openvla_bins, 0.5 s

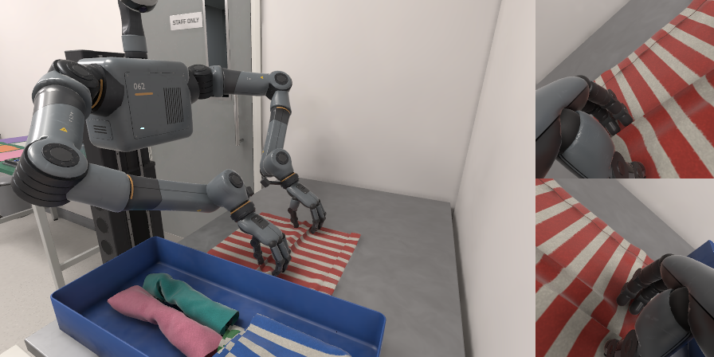R 6 213 746, 4 95 31, 87 12 -47, 41, tips 17 20 123, 26 76 125, 6 77 125, -15 77 121. L 117 150 930, 2 95 31, -87 -14 48, 43, tips 17 -19 123, 26 -78 125, 6 -78 125, -15 -77 121. Base. Camera 1260, 0 -95 -32

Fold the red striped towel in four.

128 128 128 128 128 128 69 129 145 125 127 122 127 128 125 127 129 123 128 128 128 128 128 128 128 61 129 108 125 127 137 127 128 133 127 128 132 128 128 128 128
